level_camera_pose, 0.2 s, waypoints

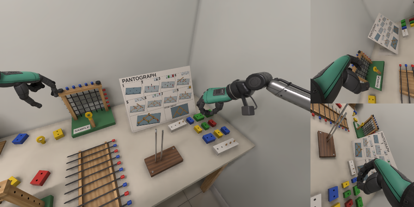R 225 393 412, 9 97 22, -92 0 38, 17, tips 15 30 124, 24 61 125, 7 63 125, -10 43 56, -22 42 51. L -400 293 377, 6 99 14, -43 15 -89, 46, tips 15 -16 125, 24 -77 125, 6 -78 126, -10 -40 66, -22 -40 59. Base. Head 0 35. Camera 1354, 0 64 77, 100 0 0
R556598353509597522408500538017t500500500i500500500m500500500r500500500l500500500 L400573344506599514457515411046t500500500i500500500m500500500r500500500l500500500 B500500500 E500500

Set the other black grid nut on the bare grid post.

R555598353510597522408501538002t500512497i499495498m500493497l501499500 L399573344506599514457515411046t500501500r500500499l501500499 B494517513
